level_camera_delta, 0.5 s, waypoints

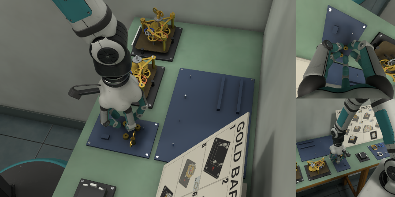R -102 675 479, 0 100 0, 72 0 69, 29, tips 0 -22 147, 22 -7 147, 13 18 147, -13 18 147, -22 -7 147. Base. Camera 711, -5 78 62, 100 6 0

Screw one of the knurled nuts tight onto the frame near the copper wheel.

R500519500500499499482t500509496i488504495m492490495r507490495l511503495 B500500500
